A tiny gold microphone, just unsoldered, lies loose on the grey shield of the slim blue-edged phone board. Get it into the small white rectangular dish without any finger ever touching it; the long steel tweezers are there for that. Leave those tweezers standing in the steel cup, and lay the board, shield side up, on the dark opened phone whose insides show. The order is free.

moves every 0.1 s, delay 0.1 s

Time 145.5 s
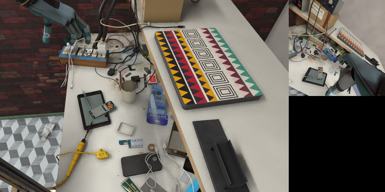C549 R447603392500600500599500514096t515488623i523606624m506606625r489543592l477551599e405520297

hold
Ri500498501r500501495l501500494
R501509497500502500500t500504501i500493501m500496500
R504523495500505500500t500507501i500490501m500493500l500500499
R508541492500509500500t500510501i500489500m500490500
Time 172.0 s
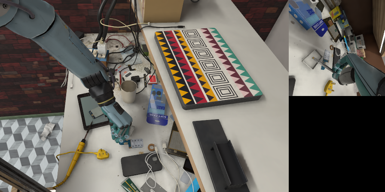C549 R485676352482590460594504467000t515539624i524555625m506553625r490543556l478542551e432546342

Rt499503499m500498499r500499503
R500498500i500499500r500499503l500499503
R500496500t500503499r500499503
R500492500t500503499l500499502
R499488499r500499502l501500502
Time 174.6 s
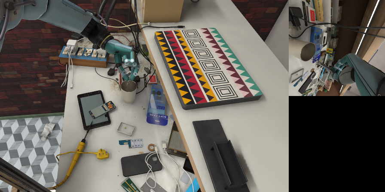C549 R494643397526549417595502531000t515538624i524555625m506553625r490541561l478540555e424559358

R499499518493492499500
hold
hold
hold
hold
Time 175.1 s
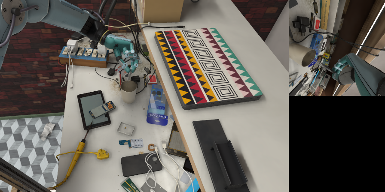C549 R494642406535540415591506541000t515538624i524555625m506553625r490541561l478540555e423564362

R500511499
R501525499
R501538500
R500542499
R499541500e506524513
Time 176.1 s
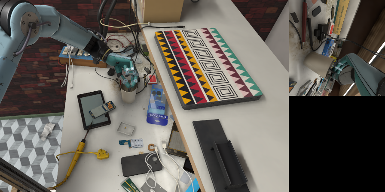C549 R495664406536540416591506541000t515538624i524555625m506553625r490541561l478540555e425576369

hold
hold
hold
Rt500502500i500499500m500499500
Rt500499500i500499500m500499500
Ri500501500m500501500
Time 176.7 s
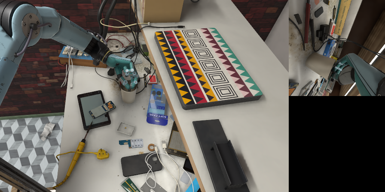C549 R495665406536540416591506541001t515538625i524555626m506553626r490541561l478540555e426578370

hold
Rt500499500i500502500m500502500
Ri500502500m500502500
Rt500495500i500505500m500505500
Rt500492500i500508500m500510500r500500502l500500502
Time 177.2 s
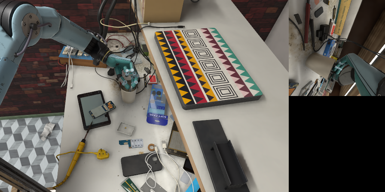C549 R495665406536540416591506541005t515536625i524557626m506555626r490541561l478540555e426578370

Ri500508500l501499503
hold
Rr500500502l501499502
Rr500500502l500500502
Rr500500502
hold
R500496499r500499501
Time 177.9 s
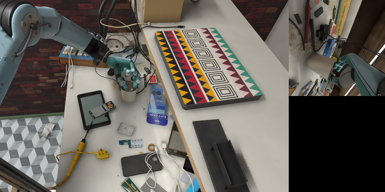C549 R495665406536540416591506541022t515529624i524565626m506565626r490541565l478539559e426578370

R500493499
R500485499
R499477499
R499470499
R499467499
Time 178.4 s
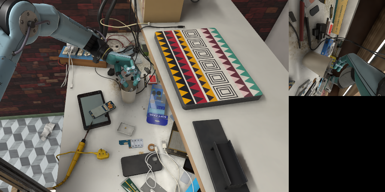C549 R495661406536540416591506541022t515528624i524565626m506565626r490540566l478539560e425575369

R500473499
R500482499
hold
hold
R499498499
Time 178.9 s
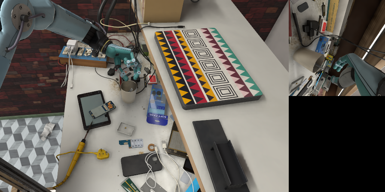C549 R495653406535540416591506541022t515528624i524565626m506565626r490540566l478539560e424570366

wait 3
Rt500499500i500502500m500500499
Rt500490501i499512502m499492493
Rt500476502i496526502m499481476
Rt500466500i493533499m499481463
Rt500470498i493527497m501489462
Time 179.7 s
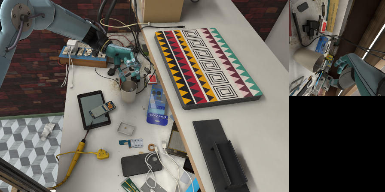C549 R495653406536540416591506541039t515513626i522584628m505550610r490540566l478539560e424570366

Rt500481496i495516496m501497474
hold
Rt500496499m500499494
hold
Rt500502501m500500498
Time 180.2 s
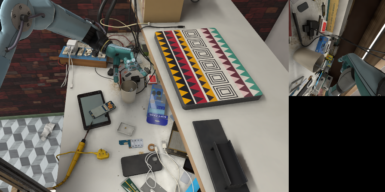C549 R495653406536540416591506541072t515488623i516606624m506543576r490540566l478539560e424570366

R497499498504503499500t500510501i499496501
R493500495510508498500t500511502i499493502
R489500492517513496500t500510500i500490501
R486500490521516494500t500508499i500490501
R484500489523518494500t500509495i500490497
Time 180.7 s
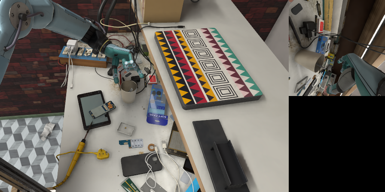C549 R492654405529549418594499533055t515500625i515596626m506544574r490540566l478539560e424569365

R483501489523518494500t500510488i500490492
R483500489523519494500t501511484i500490487
R483501488523519494500t500506490i501491485
R484501488524519494500t500504493i500497492
R484501487524518494500t500501499i500500499
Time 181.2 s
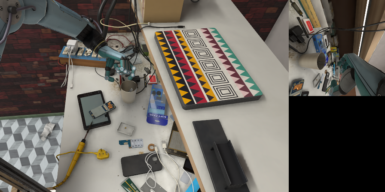C549 R485655401516571432598483505032t516514610i516579610m506544574r490540566l478539560e422564362

R483501488524518494500t500504498i500499502m500500498r500501499l501500499
R483501488523519494500t500500499i500498498m501500500r500501500l501500500
R483504488523519494500t500501500i500497499m500500499r500500499l500500499e496483487
R483507487523519494500i500498499m500500498r500500498l500500498
R484514488524519494500t500499499i500500498m500500501r500500501l500500501
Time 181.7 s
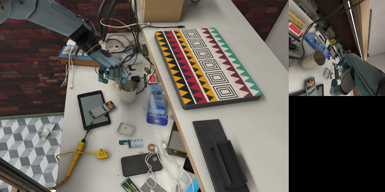C549 R478657398509589456594477473030t516516608i516578610m506544573r490540565l479539559e419557358

R485520489524519494500t500499499l500500501
R487527489524519494500m500500502r500500502
R487530490523518494500
R488532490523518494500
R487534490523518494500
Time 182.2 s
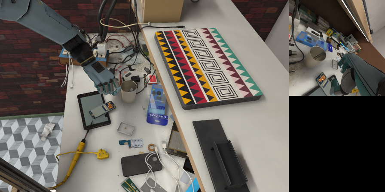C549 R473668395510598485581483443030t516515607i516578607m506544574r490540566l478539560e416553355

R488533490523518494500
R488531491522517494500
R490526492519514495500
R492521494514511496500
R494513495509508498500
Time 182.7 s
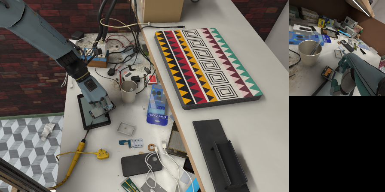C549 R469681392518598511564497423030t516515607i516578607m506544574r490540566l478539560e412555357

R497507497505504499500
hold
hold
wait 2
R499500500e495502502
R499502500e492504503
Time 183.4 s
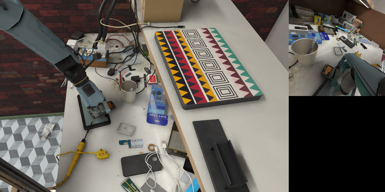C549 R468683392520597516560501420030t516515607i516578607m506544574r490540566l478539560e410556358

R499504500e490506505
R500505499e490507506
R500506499e490507506
R500506499e490507506
R500506500e490507506
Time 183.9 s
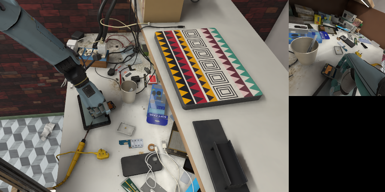C549 R468685392520597516560501420030t516515607i516578607m506544574r490540566l478539560e406558360

R499505500e490507506
R500506500
R499506499
R500505499
R500503499
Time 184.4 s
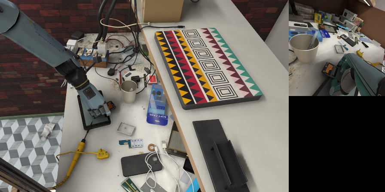C549 R468688392520597516560500420030t516515607i516578607m506544574r490540566l478539560e403561363

R500503499
hold
R499502499
R499502500e495504502
R499503500e493505503
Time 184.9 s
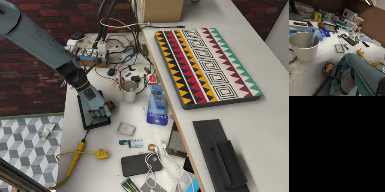C549 R468689392520597516560500420030t516515607i516578607m506544574r490540566l478539560e403562363

R500499499e500500500
hold
R500499499
hold
hold
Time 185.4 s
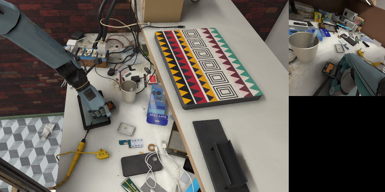C549 R468690392520597516560501420030t516515607i516578607m506544574r490540566l478539560e403562363

hold
Ri500499500
Rt500504499i500496500
Ri501495500
Rt501505499i501495500
Rt501504500i501495500
Rt501500500i500499500
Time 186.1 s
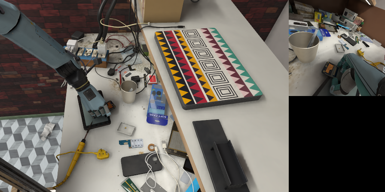C549 R468690392520597516560501420025t516519606i517574608m506544574r490540566l478539560e403562364

Rt500502500i500497499m500500498r500500498l501500499
Rt500504499i500496498m500500497r500500497l501500497
Rm500500497
Rt500505499i501495499m500500497r500500497
R500500499t500505499m500500497r500500497l501500498
Rt500506499i501494499m500500497l501501498
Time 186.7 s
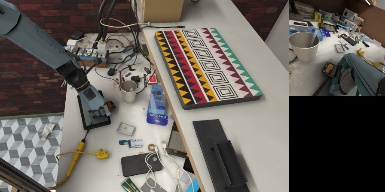C549 R468690392520597516560501420024t517519607i516573607m506544571r490540563l479539557e403562364

Ri501494498m500500497r500500497l501501498
Rm500500497l500500498
Rm500500497r500501497l500500498
hold
Rm500500497r500501498l500501498
hold
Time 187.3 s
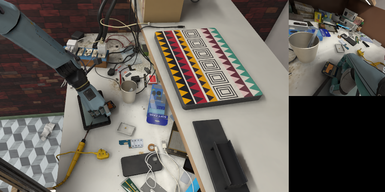C549 R468690392520597516560501420024t517519607i517573608m506544565r490541558l479540553e403562364

Rm500501498r500501498
hold
Rl500501499
R499499500r499501499
R499497500
R499494499
R499490499
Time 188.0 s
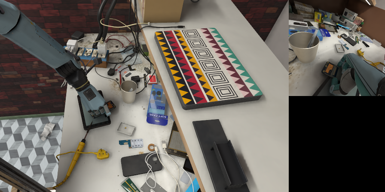C549 R468689392520597516560501420025t517519607i517573608m506545563r490542556l478542551e403562363

R501485498500499500500e505488491
R507477495500497499500e507482486
R516473489499494499500
R530477479499490498500
R542485471498486497500
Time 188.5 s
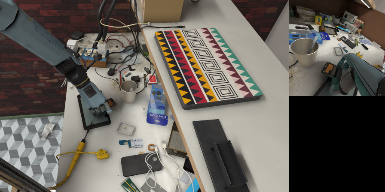C549 R470683391520597516563500422025t516519607i517573608m506545563r490542556l478542551e405557359

R550493466498484497500
R553498464498483497500
R553499463498483497500e494512510
R553500463498482496500e481525521
R553499463498482496500e474539531
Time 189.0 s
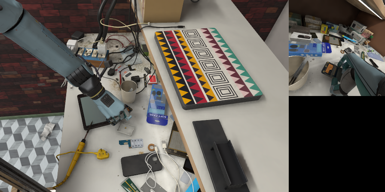C549 R489680378520596518577496437025t516519607i517573608m506545563r490542556l478542551e407554357

R554498463498482496500e476552537
R554498464498482496500e483565540
R555498466498483496500e495572540
R557499474498485496500e513568534
R560501482499489497500e531555525
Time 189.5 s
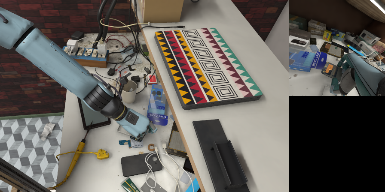C549 R510681363519596519590491458025t516519607i517573607m506545563r490542556l478542551e401574371

R562504493
R561507501500497498500
R556507506e552513498
R548507507e544509496
R539505506e536506495
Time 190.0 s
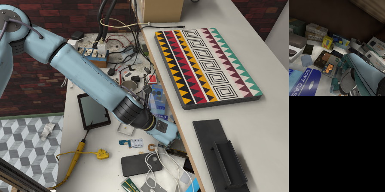C549 R534683359519596520594488468025t516519607i517573607m506545563r490542556l478542551e419588376

R528503505e528504495
R517501503t499505498i500496499r500501500
Rt499503499i500498500m500500501r500500501l500500501
Rm500500503r500500502l501499502
Rt500502499r500499503
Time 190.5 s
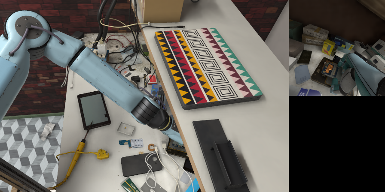C549 R546685361520596520594487467025t516520607i516574608m506545563r490543556l478542551e429589374

Rm500499503l501499502
Rr500499502
R499500499
R499502499
R499504499
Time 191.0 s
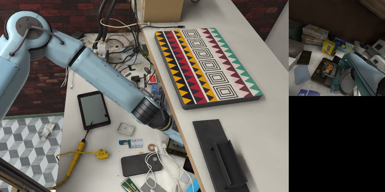C549 R546685361520596520594487467024t516520607i517574608m506544567r490541559l479540554e429590374

R499505499
R499505499
R499505499
R499504500
R499503500
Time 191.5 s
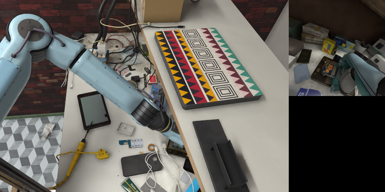C549 R546687361520596520594487467024t516520607i517574608m506544567r490541560l479540554e429592375

R499502500
R500502499
R500502499
R500502499
R499502500
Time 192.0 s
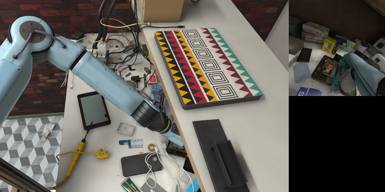C549 R546689361520596520594487467024t516520607i517574608m506544567r490541560l479540554e429594375

R499502500
R499499499i501496499m500500501l500500501
Rt500502500
Ri501495498m500501500r500500499l501500500
Rm500501499l501500499
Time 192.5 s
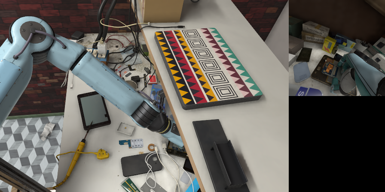C549 R546689361520596520594487467024t516520606i517574608m506544567r490541560l478540554e430594375

Rr500501499
R500499500
hold
Rt500501500i500498500
R499499500t500499500i500501500r500499500
hold
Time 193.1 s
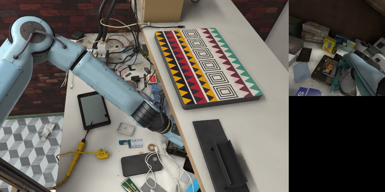C549 R546689361520596520594487467024t516520606i517574608m506545567r490542559l479540554e430594375

Rt498499500i500501500
Rt498498501i500502500
Rt498498501i500502500
Rt500495503i500504500
Rt500494503
Rt500494503
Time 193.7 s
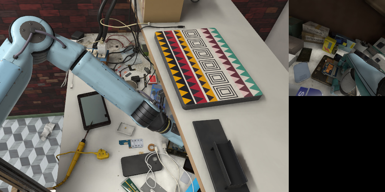C549 R546689361520596520594487467028t515518607i517577608m506545567r490541559l479540554e430594375

Rt500494503
R499499500
R499496500
R499493500t500494502
R499490500
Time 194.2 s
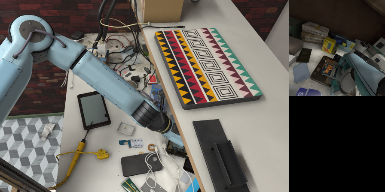C549 R546688361520596520594488467032t516515610i517579608m506545567r490541559l479540554e430592375

R491487498t500498500
R477487496t500503498i499501501m500499503r500500502l500500502
R461487493t500504498m500499505r500498503l500499504e461493506
R447486491m500500505r500498503e448494507
R439486490m500500504r500499503l500499504e439494506
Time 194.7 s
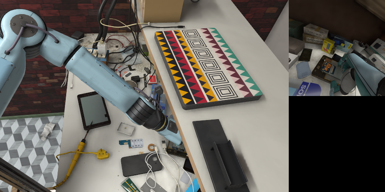C549 R540684360520596520594487467034t516513609i516580609m506544569r490541561l478540555e424589375

R435485489m500500503l500500502e436491502
R437486489t500500499r500500502e441488497
R441487489r500500502l501500501e444487494
R448489490e452487492
R456491492e461489491
